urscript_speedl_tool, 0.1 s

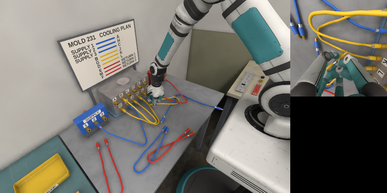R 6 585 633, -13 99 1, 5 0 100, 16, tips 0 -10 146, -15 4 119, 10 16 151, -8 17 148, 21 7 91. Base. Camera 678, -6 63 77, 100 9 0

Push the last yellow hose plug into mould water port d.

speedl(in_tool([0.094, 0.043, -0.030, -0.13, -0.01, 1.12]), a=5)
rq_move(254)
set_thumb([0.000, 0.000, 0.000])
set_index([0.000, 0.000, 0.000])
set_middle([0.000, 0.000, 0.000])
set_ring([0.000, 0.000, 0.000])
set_little([0.000, 0.000, 0.000])
set_base([0.000, 0.000, 0.00])
